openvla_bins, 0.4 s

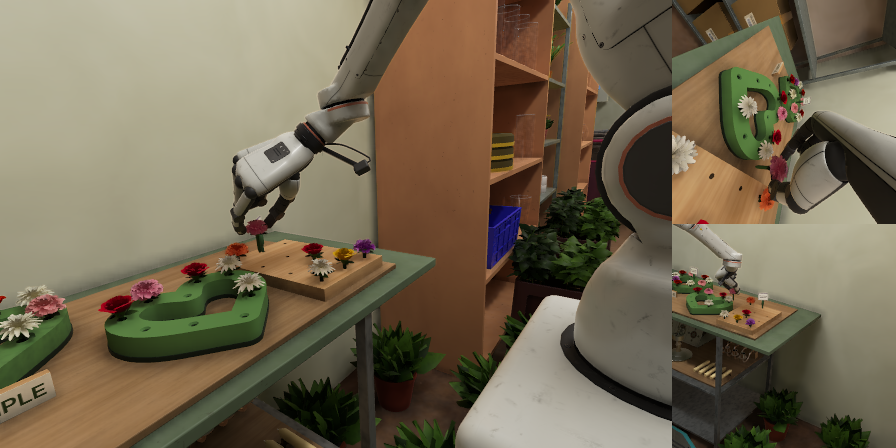R -163 -1 752, -34 69 64, -76 20 -62, 23, tips 22 37 176, 22 97 178, 9 64 89, -14 61 79, -31 60 72. Base. Camera 318, -6 -97 -24

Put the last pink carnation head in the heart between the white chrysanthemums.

125 156 86 126 130 128 14 128 128 128 128 128 128 128 128 128 128 128 128 128 128 128 128 128 128
